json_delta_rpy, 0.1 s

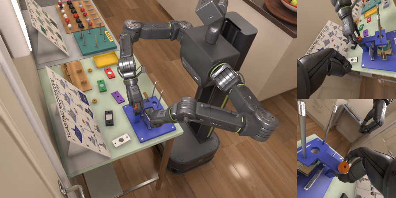R 494 110 146, 0 -3 -100, 2 100 -3, 39, tips 13 13 104, 20 65 105, 5 65 105, -8 34 53, -18 33 49. L 473 279 201, 0 0 -100, -67 74 0, 0, tips 12 -35 104, 20 -42 105, 5 -42 105, -8 -35 51, -18 -34 46. Base. Camera 803 759 1046, -32 -56 -76, -90 43 6

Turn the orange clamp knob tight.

{"right": {"position": {"x": 0.2, "y": 0.5, "z": 0.1}, "rotation": {"roll": 0.2, "pitch": -0.5, "yaw": 2.1}}, "left": {"position": {"x": 0.3, "y": 0.4, "z": -0.2}}}
